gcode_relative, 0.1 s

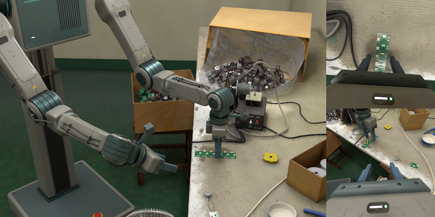R 714 36 871, 6 80 -60, 100 -7 0, 53. L 671 311 772, 0 0 -100, 70 -72 0, 56. Camera 1513 -623 1654, -68 55 -49, 64 77 -2

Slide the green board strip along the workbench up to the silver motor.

T2 G91 G1 X3.0 Y2.5 Z-0.2
